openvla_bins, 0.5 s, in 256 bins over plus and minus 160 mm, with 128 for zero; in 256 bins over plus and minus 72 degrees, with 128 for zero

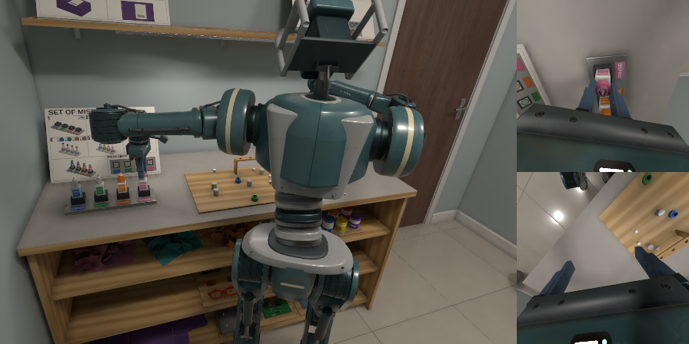R 197 -139 1228, -8 89 44, -98 -14 11, 110. L -434 3 1173, -8 90 44, 6 44 -89, 25. Base. Camera 663, 8 -89 -44

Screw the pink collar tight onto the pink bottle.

128 128 128 128 128 128 255 128 129 129 120 223 174 31 128 128 128
